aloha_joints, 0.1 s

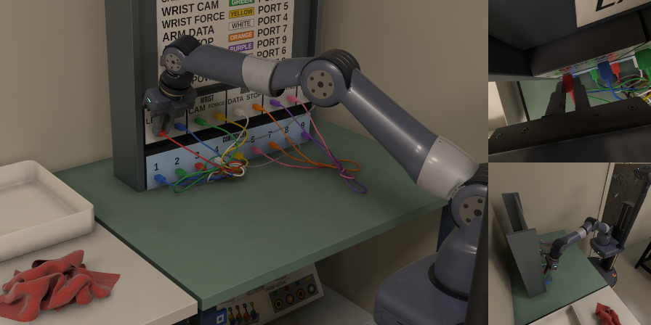R joints -22 66 21 -11 70 25, 766 244 162, 44 -1 -90, -2 -100 1, 16. Torso joints 437. Base. Camera -599 1120 795, 71 -58 -40, -63 -78 2
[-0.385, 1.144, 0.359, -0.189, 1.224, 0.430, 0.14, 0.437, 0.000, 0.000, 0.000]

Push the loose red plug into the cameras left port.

[-0.377, 1.193, 0.266, -0.185, 1.255, 0.416, 0.00, 0.437, 0.000, 0.000, 0.000]
